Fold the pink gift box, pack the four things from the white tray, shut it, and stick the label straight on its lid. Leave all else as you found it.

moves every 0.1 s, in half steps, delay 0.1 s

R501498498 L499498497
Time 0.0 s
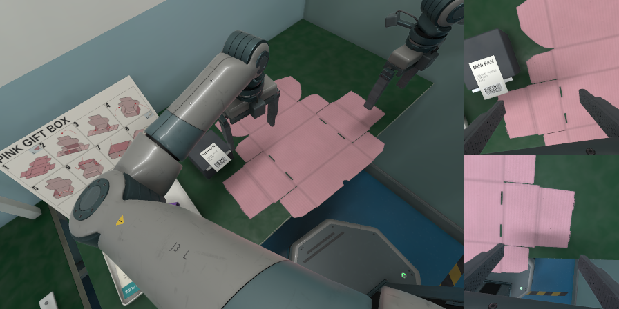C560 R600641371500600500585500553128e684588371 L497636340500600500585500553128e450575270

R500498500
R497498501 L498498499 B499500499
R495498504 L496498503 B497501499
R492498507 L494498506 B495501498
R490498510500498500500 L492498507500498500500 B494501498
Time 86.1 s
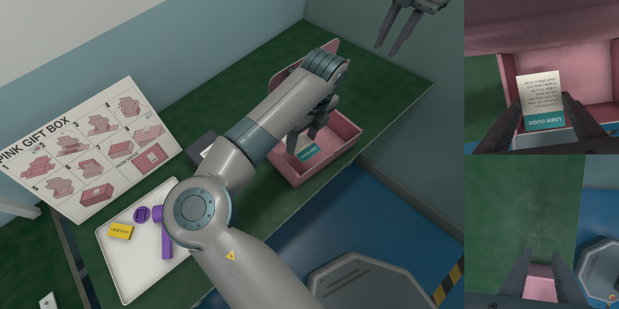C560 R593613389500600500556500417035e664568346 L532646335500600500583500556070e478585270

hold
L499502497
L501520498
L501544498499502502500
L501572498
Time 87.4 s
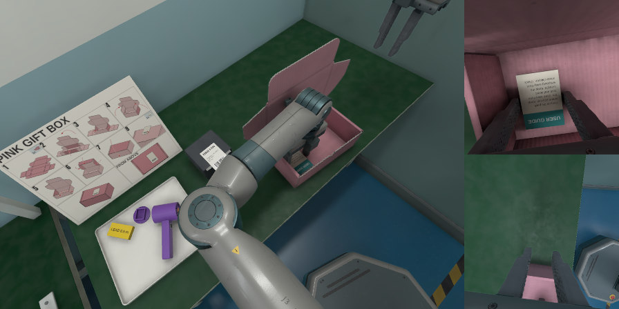C560 R593613389500600500556500417035e664568346 L532672336499600499583501555077e478599271

hold
hold
L500464496
L504424493
L506376489
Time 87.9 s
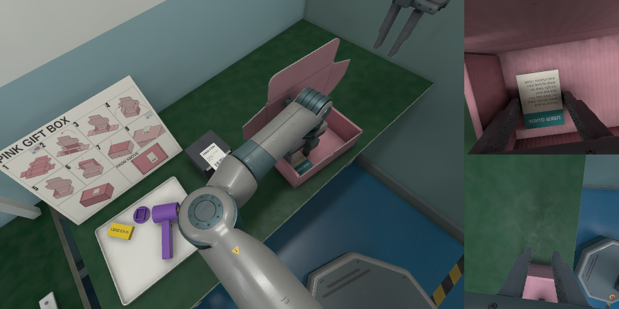C560 R593614390500600500556500417035e664568346 L532668336499600499583501555077e478597271

L503348481e494416494
L477348463500498500500e472416471
L444370440500496500500e450426446
L405414415500494500500
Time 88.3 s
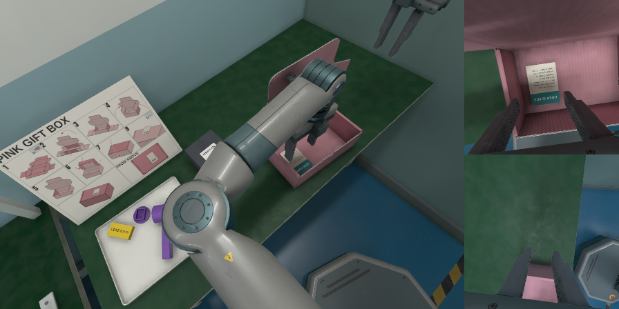C560 R594614390499600500556500417035e664568346 L530645331499600500583501556077e474584267

L377456399501492503500
L361484391501490503500
L352496391499490502500
L345498400500486504500e418508362
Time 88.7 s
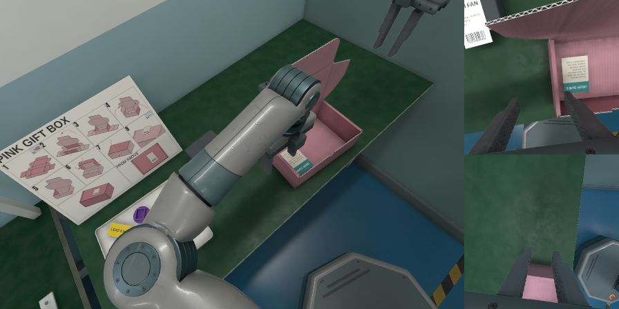C560 R593613389500600500556500417035e664568346 L509640315498600501580501560077e458582247

L337502414502480505500e430508364
L329502433502474508500e443508374
L323504445502468508487e456508388
L321504453504466509500
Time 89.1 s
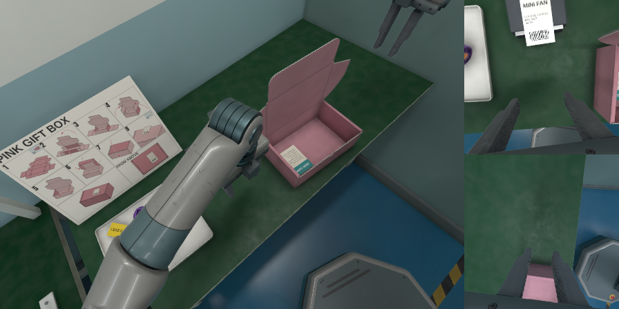C560 R593613389500600500556500417035e664568346 L486640303496600502573502568077e450583230

L319504457504464509500
L318502458506466510500
L318502458506466510500
L318502458506466510500e489502437
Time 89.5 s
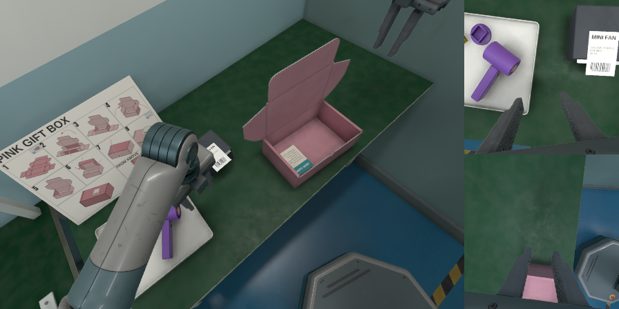C560 R593613389500600500556500417035e664568346 L452641296491600503556503582064e444585210

L321502458506464510500
L320502459505464512500
L320502459505466512500
L318502458507466513500
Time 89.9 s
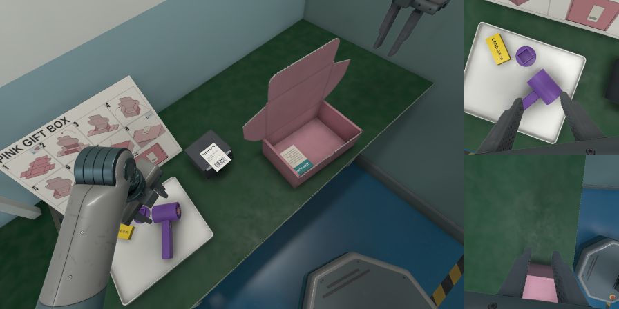C560 R593613389500600500556500417035e664568346 L427642290486599504541503591064e443586203

L320506459508466511500e499506497
L337528462506468510500e502510505
L361554466506472510500e501518512
L411576475502480508500
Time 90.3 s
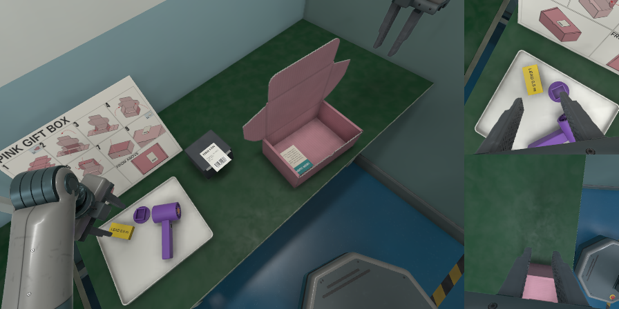C560 R593613389500600500556500417035e664568346 L396646282481598504522501598064e443588201

L457580486
L491560495
hold
hold
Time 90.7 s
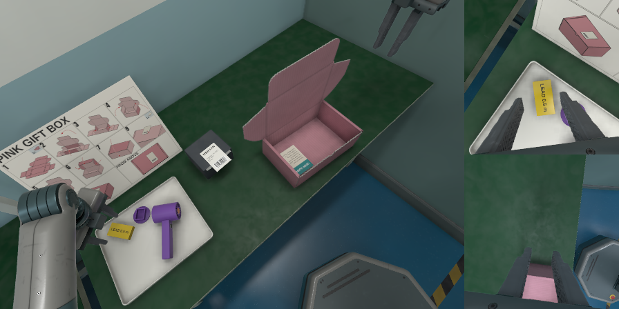C560 R593613389500600500556500417035e664568346 L390657280479598503517501599064e443591202

hold
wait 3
L504496502
L505496503
hold
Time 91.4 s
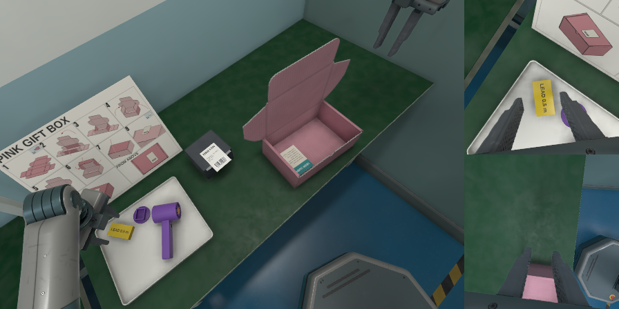C560 R593613389500600500556500417035e664568346 L390657281478598503517501599064e443592201

hold
L504496500
hold
hold
L503520499502502501500
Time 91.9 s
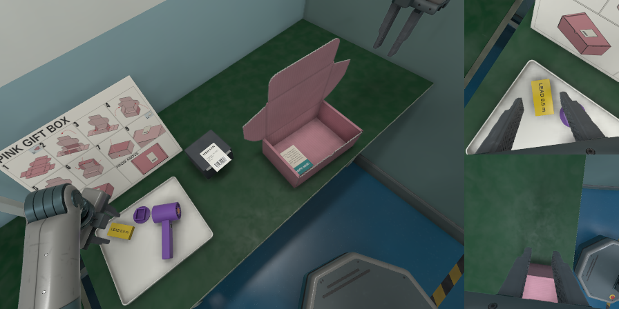C560 R593613389500600500556500417035e664568346 L391657281478598503517501599064e443592202

L500544500
L501566498
L501570498
L503554499
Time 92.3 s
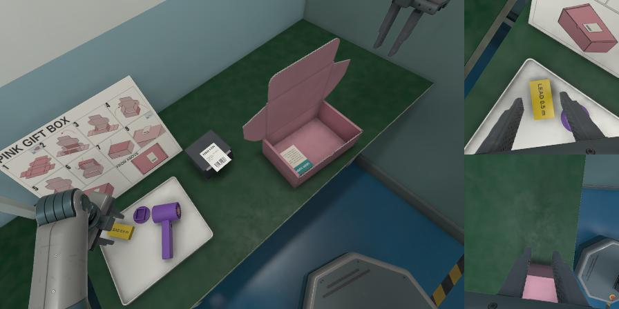C560 R593613389500600500556500417035e664568346 L390666281478597504518500598064e443595201

L503534499
hold
L503504499
hold
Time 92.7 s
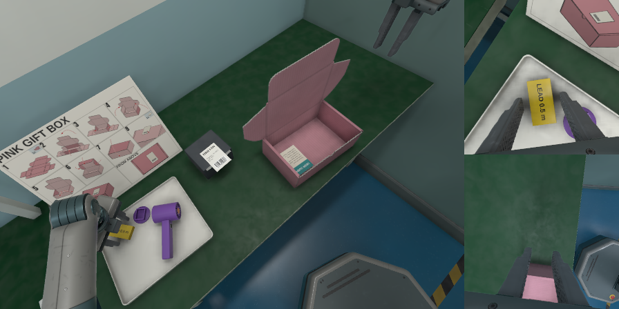C560 R593613389500600500556500417035e664568346 L390671281478597504518500598064e443597201

L503498499502500501497
hold
L503496499500500500497
hold
